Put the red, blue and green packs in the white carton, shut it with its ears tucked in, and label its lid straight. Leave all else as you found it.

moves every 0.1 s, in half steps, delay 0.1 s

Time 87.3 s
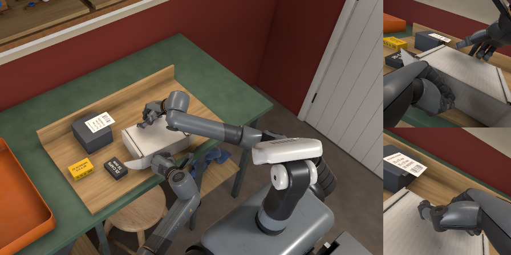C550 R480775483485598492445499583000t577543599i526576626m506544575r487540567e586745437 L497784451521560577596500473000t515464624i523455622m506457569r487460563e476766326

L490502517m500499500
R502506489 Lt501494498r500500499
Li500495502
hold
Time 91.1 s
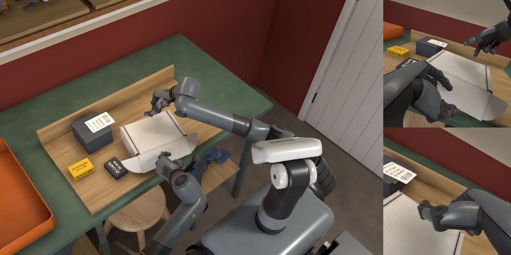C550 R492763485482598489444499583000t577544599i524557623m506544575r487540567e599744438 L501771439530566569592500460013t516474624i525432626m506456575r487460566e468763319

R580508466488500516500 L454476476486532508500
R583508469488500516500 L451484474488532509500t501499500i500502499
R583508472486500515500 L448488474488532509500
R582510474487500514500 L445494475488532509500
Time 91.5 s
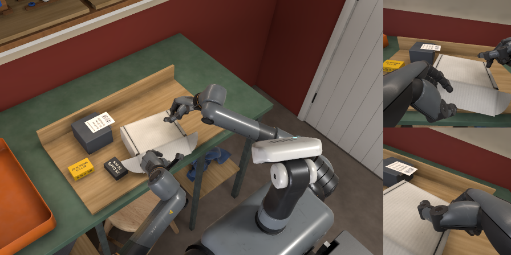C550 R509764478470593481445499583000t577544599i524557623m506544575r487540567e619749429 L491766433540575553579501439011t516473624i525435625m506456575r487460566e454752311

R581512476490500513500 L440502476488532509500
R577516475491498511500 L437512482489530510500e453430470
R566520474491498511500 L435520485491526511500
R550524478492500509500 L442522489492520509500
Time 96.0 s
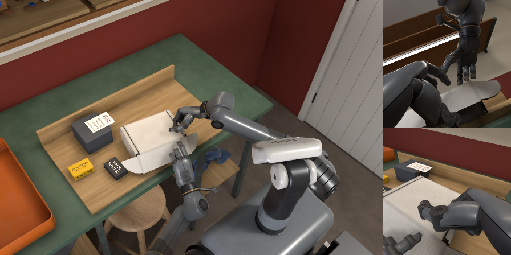C550 R508770472466590471434499575000t577544599i524557623m506544575r487540567e619750428 L508777452468526591521596480040t516493624i527416625m506456575r487460566e485769328

L508470486
L507466488t501497500
L505462491t501495500
L503458495
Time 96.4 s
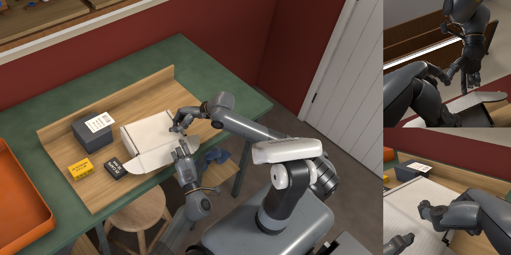C550 R508770472466590471434499575000t577544599i524557623m506544575r487540567e619750428 L510770449468527591521596480042t517495623i527416625m506456575r487460566e484770325

L501458498t501494500
L499460502
L497460505t500495500
L495462509
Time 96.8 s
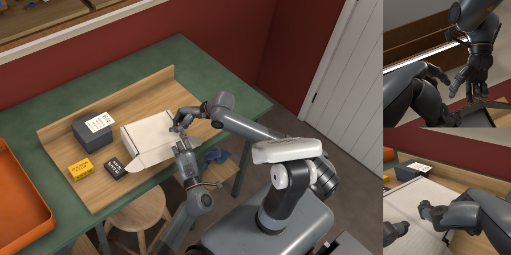C550 R508770472466590471434499575000t577544599i524557623m506544575r487540567e619750428 L509761449468526591521596480039t517492623i527416625m506456575r487460566e483770324

L495466513
L494472515
L494484510t500497501
hold
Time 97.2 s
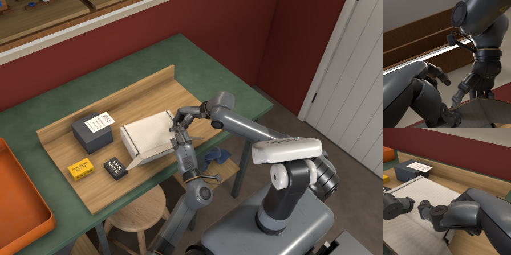C550 R508770472466590471434499575000t577544599i524557623m506544575r487540567e619750428 L508755451468526591521596480039t517491623i527416625m506456575r487460566e483769326

hold
hold
L504516493t501497500
L508532486
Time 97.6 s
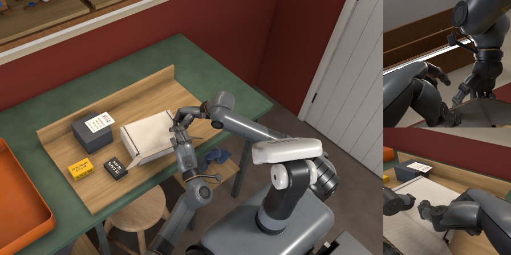C550 R508770472466590471434499575000t577544599i524557623m506544575r487540567e619750428 L508756450468526591522596480038t517491624i527416625m506456575r487460566e483770325

L508540486
L506542490
L503542495
L501540498t500501499
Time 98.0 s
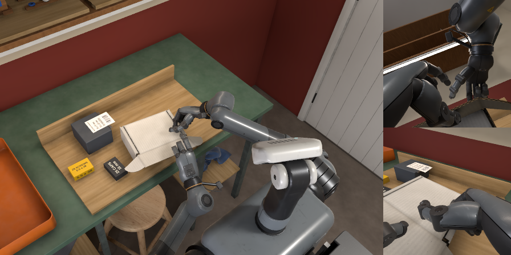C550 R508770472466590471434499575000t577544599i524557623m506544575r487540567e619750428 L510765448468526591521596480036t517489624i527416625m506456575r487460566e484770324

L500524500t500502499
hold
hold
Lt500501500
L501500498t500497500i500503500
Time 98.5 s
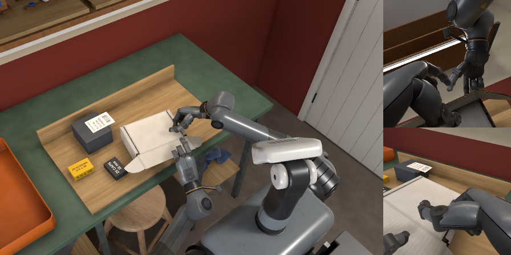C550 R508770472466590471434499575000t577544599i524557623m506544575r487540567e619750428 L510768448468526591521596480038t517491623i527416625m506456575r487460566e484770324

L510502483t499491500i499509500
L517504466498500499500t500488500i499512500
L505498459491502492500t500490500i499512500
L489492463481506484500t500492500i499511500
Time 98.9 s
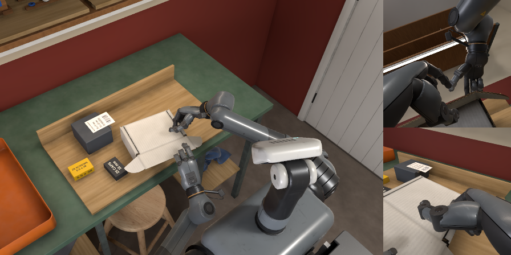C550 R508770472466590471434499575000t577544599i524557623m506544575r487540567e619750428 L512769442469530590524594477022t517481623i526428625m506456575r487460566e484771318

L475484471477508480500t500493500i500504500
R502506501 L465480480475508479500t500494500i500504500
R502496501 L459476487475508479500t500494499i499509498m500500499r500500499
R503486502501500498500 L451476492476508477500t500501500i500501500m500499500r500500501
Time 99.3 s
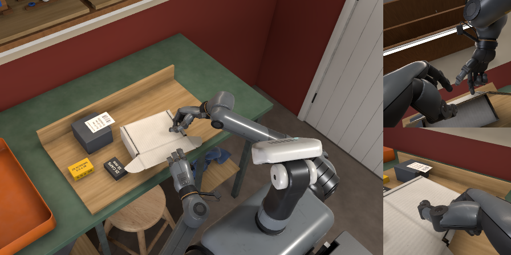C550 R508770472467590471434500575000t577544599i524557623m506544575r487540567e619750428 L505765436482550584536583458011t517473623i525435624m506456575r487460566e482771307

R510480503500502500500 L446476497476508477500t500498500i500502500m500499500
R516480500499504502500 L444478497475508479500t501487497i499511496m500500498r500500499
R525484496498506503500 L440484495475508479500t500500501i500499501m500501500r500499500e448474498
R533488496496508502500 L439488494474508478500t500502501
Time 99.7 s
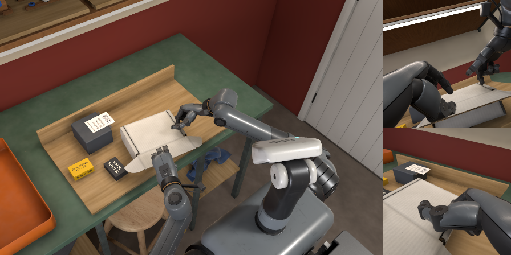C550 R512766472465589472436499577000t577544599i524557623m506544575r487540567e622749427 L493761435497567574545567441000t517466622i524443622m506456574r487460566e475768304

R534494494496510502500 L437492493474508478500r500500501
R534498494497512505500 L436498491474508478500
R534502494497510505500 L435502488475508476500i500499500
R533504491496510502500 L436506486475506476500
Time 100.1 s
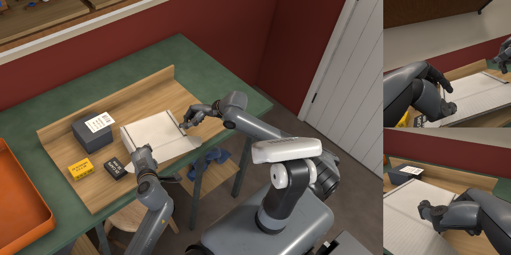C550 R519765471460587472443499582000t577544599i524557623m506544575r487540567e629750422 L480761433515579559550545427009t517472624i525435625m506457575r487460567e460757302

R531508490496510502500 L440512484474506478500
R531512490498508503500 L446516482474508478500e442428489
R528518488498508503500 L453520484474508478500
R525520489498506503500 L462524489474508478500
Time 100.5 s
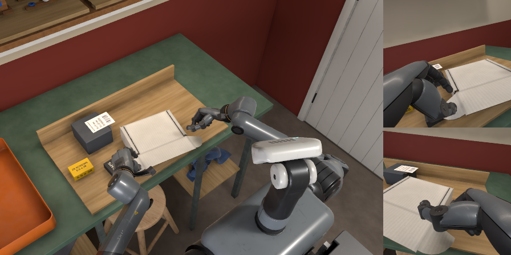C550 R526768469456586474449500586000t577544599i524557623m506544575r487540567e635752415 L468765429532585541551521417010t517472624i525435625m506457575r487460567e448743300

R519520490498504503500 L473530498474508478500
R514520492499504502500 L485534505477508480500
R506522494 L497532505486504487500
R497526494 L505528503
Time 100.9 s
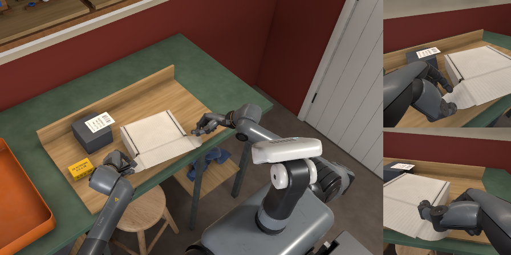C550 R529772467453585474451500587000t577544599i524557623m506544575r487540567e638753410 L465772429546585526548501412010t517472624i525435625m506457575r487460567e444736304

R494526494 L507528500498500499500
R493526496 L506528501
R491526495 L509526505
R490524494 L512526507
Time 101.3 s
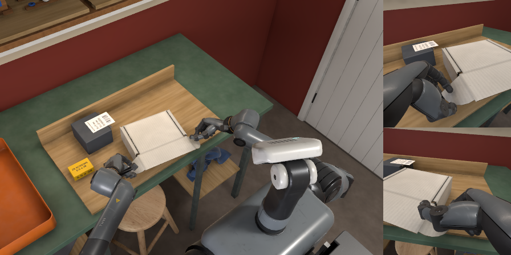C550 R527778466454585474451500587000t577544599i524557623m506544575r487540567e637755408 L467778429546585525548500412010t517472624i525435625m506457575r487460567e445740305

R486522492 L517522507
R483518490 L518518508
R481516489 L518516508
R484512491 L516512509
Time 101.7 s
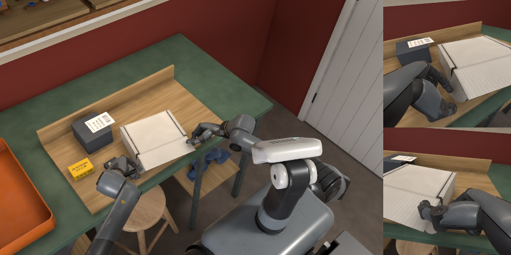C550 R524782464454585474451500587000t577544599i524557623m506544575r487540567e634758407 L470782431546585525548500412010t517472624i525435625m506457575r487460567e447743307

R490506494 L510506506
hold
Li500499499
hold
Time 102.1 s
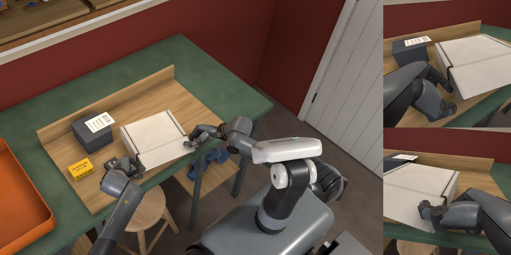C550 R522783463454585474451500587000t577544599i524557623m506544575r487540567e633758407 L471783432546585525548500413010t517472624i525435625m506457575r487460567e448744308

L502500501
Li500499500
hold
R502500501 Li500499501
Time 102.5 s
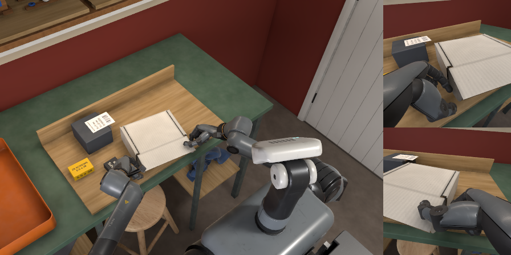C550 R522783463454585474451500587000t577544599i524557623m506544575r487540567e633758407 L472783432546585525548500413010t517472624i525435624m506457575r487460567e448744308

hold
hold
hold
R498502499
R498506499
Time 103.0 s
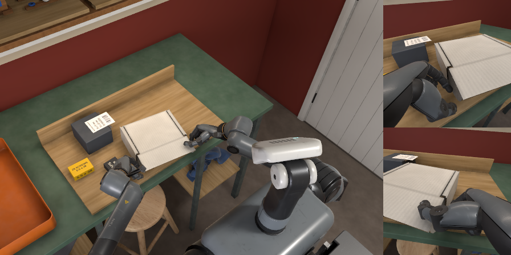C550 R523783463454585474451500587000t577544599i524557623m506544575r487540567e633758407 L472783432546585525548500412010t517472624i525435625m506457575r487460567e448744308

R500508500
R501508498 Li500500501
R501508498t499501500
R500508500 Li500501500
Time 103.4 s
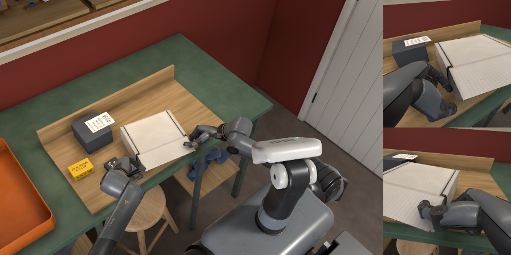C550 R523784463453585474451500587000t577544599i524557623m506544575r487540567e633759406 L472783432546585525548500413011t517472624i525434626m506457575r487460567e448744308

R500508500t498501500
R500508500
R500508500
hold
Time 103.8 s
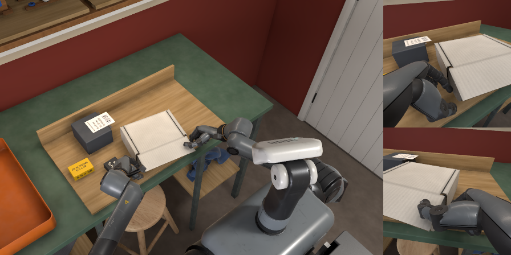C550 R522785463453584474451499587000t578544598i524557623m506544575r487540567e633759406 L472783432546585526548500413010t517472624i525434625m506457575r487460567e448744308

Li500501499
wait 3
R502506501
L498500499
Li500499501
R503506502 L497500501
hold
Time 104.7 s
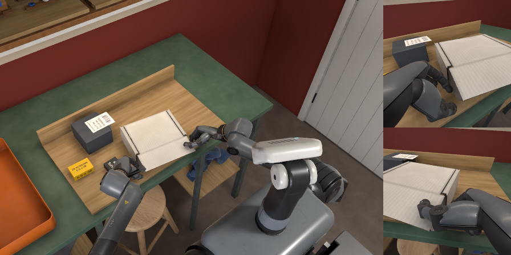C550 R523785463453584474451499587000t578544598i524557623m506544575r487540567e633759406 L472783431546585525548500412010t517472624i525435625m506457575r487460567e448744307

hold
hold
R502504501
R500502500
R500500500
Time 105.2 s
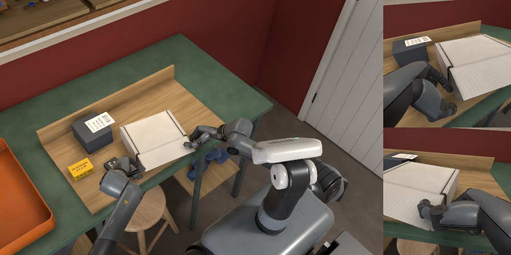C550 R523785463453584474451500587000t578544598i524557623m506544575r487540567e633759406 L471783432546585525548500412010t517472624i525434625m506457575r487460567e448744308

R500498500
hold
Rt498501500
R500502500
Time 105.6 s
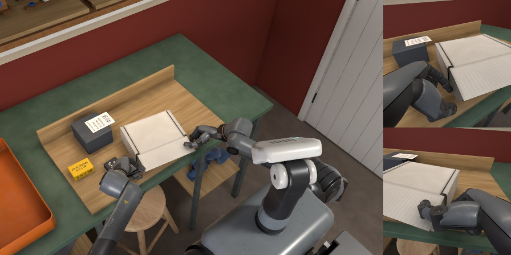C550 R523784463454585474451500587000t577544598i524557623m506544575r487540567e633759406 L471783432546585525548500413010t517472624i525434625m506457575r487460567e448744308

R500504500 Li500501499
R500508500
R500508500t498501499
hold
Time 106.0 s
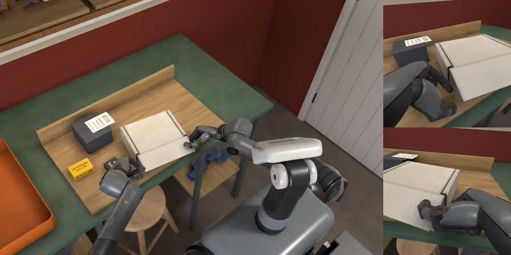C550 R523785463453585474451499587000t577544597i524557623m506544575r487540567e633759406 L471782432546585525548500412010t517472624i525435624m506457575r487460567e448744308

hold
hold
R502506501 Li500499501
hold
R503504502 L502500501
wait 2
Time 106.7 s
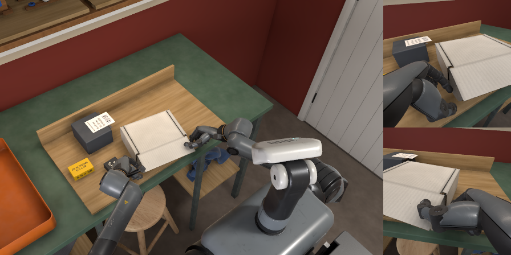C550 R523785463453585474451499587000t577543596i524557623m506544575r487540567e634759406 L471783432546585526548500413010t517472624i525434625m506457575r487460567e448744308

hold
R500504504514500496500 L495494493t500497500i500504500
R500506507526502495500t497501500 L488486484t500495500i500507500
R499506509529502494500 L485478482501496498500t500495500
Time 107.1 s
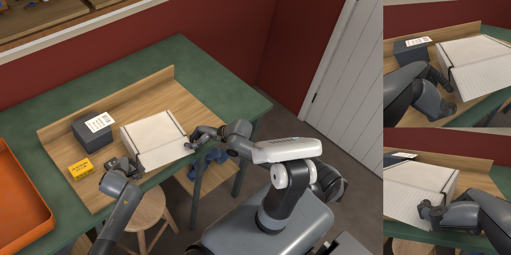C550 R523786465455588483451492587000t576544596i524557623m506544575r487540567e633760404 L470781430546585526548500412007t517470624i525437626m506457575r487460567e447743306

R499506509529502494500t497501500 L487474486504492498500t500495500i500507499
R499506506519502495500e499506490 L494482494504494498500t500496500i500507499
Lt500496500i500506500
Rt498501501 Lt500495500i500505500
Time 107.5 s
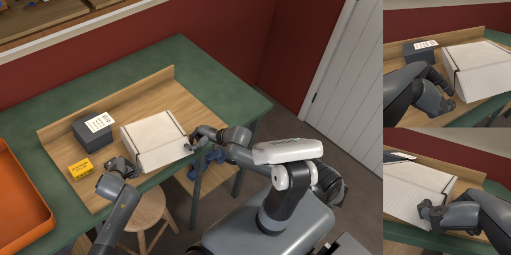C550 R523786466457590495452481586000t576543595i524557623m506544575r487540567e633761402 L469777428546584529552501415000t517465624i524445625m506457575r487460567e447742303

R499502502500500500500 Lt500495500i500504500
R499500502 Lt500495500
Rt498501500 Lt500498499i500503499
Rt498501500 Lt500495498i499506498m500500498r500500498
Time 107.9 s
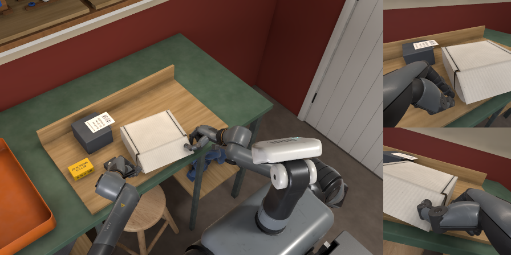C550 R523786466456590495452481585000t575543595i524557623m506544575r487540567e633761402 L469777428546584529552501414000t517461624i524449625m506457575r487460567e447742303

Lm500500497r500500497
Rt497502499 L500500500m500500497r500500497
R500506504509502496500 L501490498501494498500t501496499m500500497r500500497
R499512509521506492500t497502499 L504474498505486496500
R499516513527508490500t497502500 L513472501507480492500m500500498r500499498
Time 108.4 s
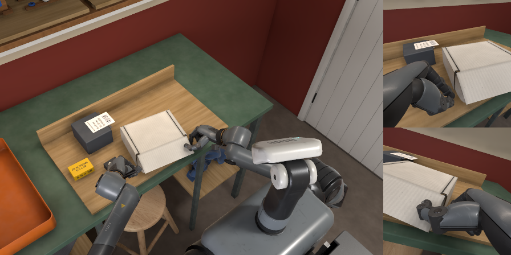C550 R523786467457590500452477585000t576543594i524557623m506544575r487540567e632762400 L469775428546583531555501416000t516460623i524450625m506457571r487460563e448743302

R498512515528508491500 L525478505507480492500
R503496511520504493500 L529486510508480493500
R509476505507502495500 L534492513508480493500
R504452521497502494500 L539496513508480493500
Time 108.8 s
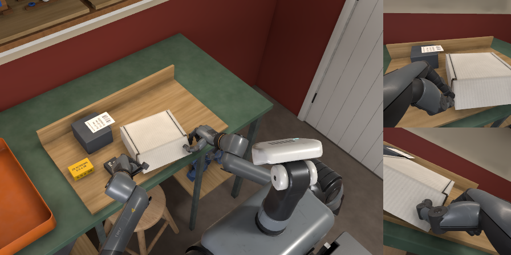C550 R523785469462591517453466582000t574543594i524557623m506544575r487540567e631765397 L474771429545578544567503426000t516460623i524450625m506457569r487459562e454752302

R495434541492502490500 L541498513508480493500
R473434554488502488500 L543502514508480493500i500503499
R447440559486502487500 L545504517507480492500e548540521
R428450553488500488500 L546504520507480492500e549536524
